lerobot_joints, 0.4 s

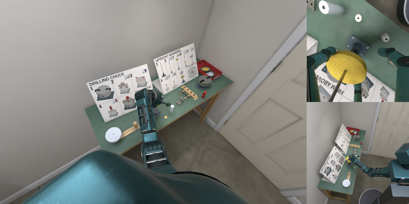R joints -57 29 79 -38 -78 -112, 432 418 126, 15 19 -97, -98 15 -12, 106, tips 0 -63 152, 50 29 152, -55 32 152. Torso joints 717. Base. Head 46 52. Camera 82 54 825, 42 44 -79, 72 -69 0
{"j1.pos": -57.2, "j2.pos": 29.3, "j3.pos": 79.3, "j4.pos": -38.0, "j5.pos": -77.8, "j6.pos": -112.3, "grip.pos": 71, "thumb_x.pos": 0.0, "thumb_y.pos": -62.8, "thumb_z.pos": 151.9, "index_x.pos": 49.6, "index_y.pos": 28.7, "index_z.pos": 152.3, "middle_x.pos": -54.7, "middle_y.pos": 31.6, "middle_z.pos": 151.9, "t1.pos": 717.4, "forward.pos": 0.0, "left.pos": 0.0, "turn_left.pos": 0.0, "pan.pos": 46.2, "tilt.pos": 52.3}

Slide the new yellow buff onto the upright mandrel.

{"j1.pos": -57.2, "j2.pos": 29.1, "j3.pos": 78.8, "j4.pos": -38.0, "j5.pos": -77.1, "j6.pos": -111.8, "grip.pos": 61, "thumb_x.pos": 0.0, "thumb_y.pos": -57.7, "thumb_z.pos": 152.1, "index_x.pos": 43.2, "index_y.pos": 24.8, "index_z.pos": 152.3, "middle_x.pos": -47.9, "middle_y.pos": 28.6, "middle_z.pos": 152.0, "t1.pos": 717.4, "forward.pos": -0.1, "left.pos": 0.0, "turn_left.pos": 0.0, "pan.pos": 46.2, "tilt.pos": 52.3}
